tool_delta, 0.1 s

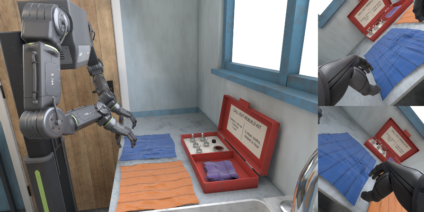R -172 439 877, 4 100 0, 99 -4 10, 44, tips 13 11 104, 18 67 105, 4 67 105, -11 68 102, -23 70 91. L -195 439 1093, 5 100 0, -100 5 -3, 43, tips 12 -12 104, 18 -67 105, 3 -68 105, -11 -68 102, -23 -69 91. Base. Camera 514, -1 28 96, 100 5 0

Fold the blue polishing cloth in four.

R507485522499500500501t500500500i500500500r500500500l500500500 L494508522501499493501t500500500i500500500m500500500r500500500l500500500 B500500500
